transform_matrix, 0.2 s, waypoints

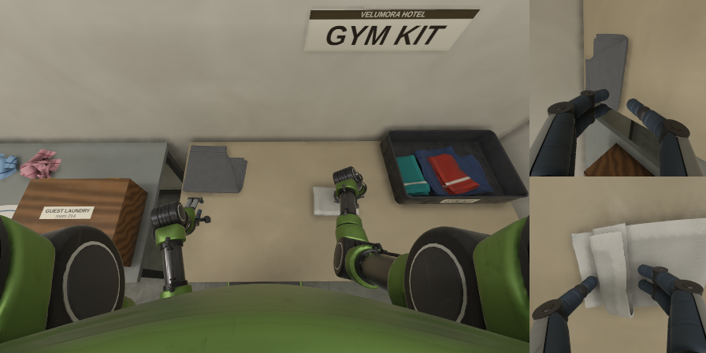R 457 -377 45, 0 -1 -100, 0 100 -1, 56, tips 0 -37 146, 12 36 147, -12 36 147. L 371 258 186, 67 -7 -74, -74 0 -67, 25, tips 0 21 145, 12 -20 147, -12 -20 146. Base. Head 0 64. Camera 94 -1 1028, 44 0 -90, 0 -100 0
right matrix: -1.000 -0.003 0.003 0.457 -0.003 1.000 -0.005 -0.377 -0.003 -0.005 -1.000 0.045; gripper: 0.056; thumb: 0.000 -0.037 0.146; index: 0.012 0.036 0.147; middle: -0.012 0.036 0.147
left matrix: -0.045 -0.741 0.670 0.371 -0.997 -0.004 -0.072 0.258 0.056 -0.672 -0.739 0.186; gripper: 0.025; thumb: 0.000 0.021 0.145; index: 0.012 -0.020 0.147; middle: -0.012 -0.020 0.146
base: 0.000 0.000 0.000
head: -0.001 1.117

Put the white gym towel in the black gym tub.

right matrix: -1.000 -0.003 0.001 0.457 -0.003 1.000 -0.031 -0.375 -0.001 -0.031 -1.000 0.046
left matrix: -0.045 -0.741 0.670 0.371 -0.997 -0.004 -0.072 0.258 0.056 -0.672 -0.738 0.186; gripper: 0.024; index: 0.012 -0.021 0.146; middle: -0.012 -0.021 0.146
